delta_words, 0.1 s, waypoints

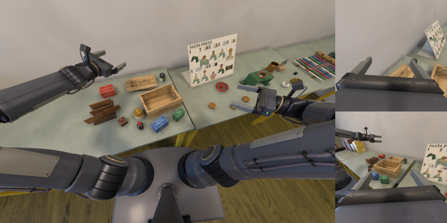R 299 376 301, -84 21 49, 52 6 85, 110. L -276 355 521, 35 26 90, 87 28 -41, 110. Base. Camera 650, 0 86 51, 100 0 0

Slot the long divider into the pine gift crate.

R right 0 L left 24 down 65 tipnear 15 ccw 9 tipleft 6 B500500500
